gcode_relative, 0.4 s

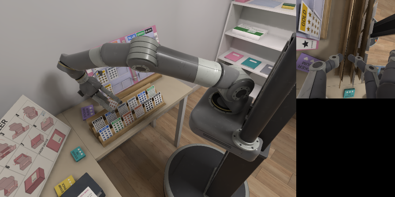R 622 240 895, -29 -25 -92, -96 10 27, 13, tips 0 -19 176, 30 125 157, 0 17 179, -30 122 159. Base. Camera 8 639 1558, 44 -58 -68, -81 -59 -3

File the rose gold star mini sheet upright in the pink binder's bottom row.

G91 G1 X-3.7 Y-4.9 Z-6.8 A0.0 B0.0 C0.0 S11.3
M100 (thumb) 0.0 2.6 -0.2
M100 (middle) 0.0 -3.0 0.0
